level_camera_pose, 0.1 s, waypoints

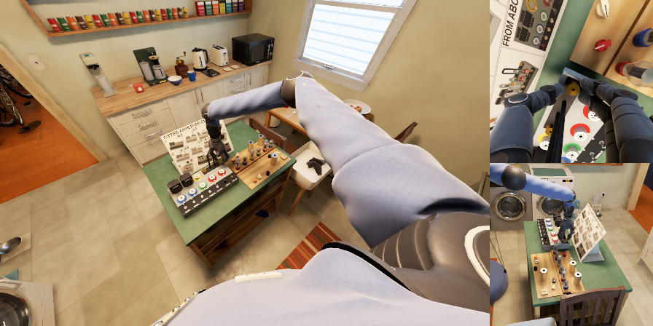R -161 805 721, 1 100 0, 88 0 -47, 27, tips 0 -25 177, 15 25 178, -15 24 178. Base. Head -17 49. Camera 1736, 1 76 65, 100 -1 0
R460701430501600500588500453027t500500500i500500500m500500500 B500500500 E500500

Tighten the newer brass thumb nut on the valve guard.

R460702430501600500599499510027t500499500i500500501 E501500
